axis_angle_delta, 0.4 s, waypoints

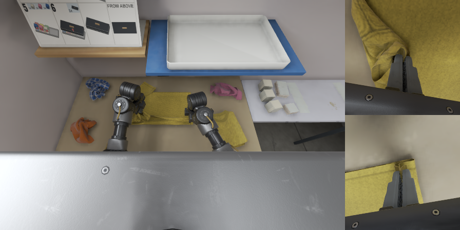R 437 -110 801, 1 0 -100, -100 0 -1, 3. L 482 192 822, 5 0 -100, 94 -33 4, 3. Base. Head 0 64. Camera 112 0 1519, 44 0 -90, 0 -100 0

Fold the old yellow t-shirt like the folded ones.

right position: 0.9 -0.1 -1.1; rotation: -0.04 1.00 0.03 0.7; gripper: 0.0
left position: 2.6 0.1 -2.6; rotation: 0.01 0.35 -0.94 7.3; gripper: 0.6
base: 0.0 0.0 0.0
head: 0.0 -0.1
